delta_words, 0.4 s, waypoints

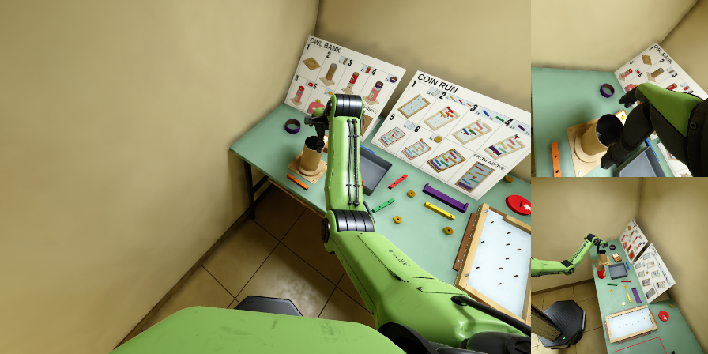R 171 548 537, 0 100 0, -2 0 100, 96, tips 15 -12 123, 24 105 124, 6 107 125, -10 41 64. Base. Camera 722, 0 83 56, 100 0 0

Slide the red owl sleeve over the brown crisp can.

R up 10 cw 1t500499500i500499501m501500500r500500501 B500500500
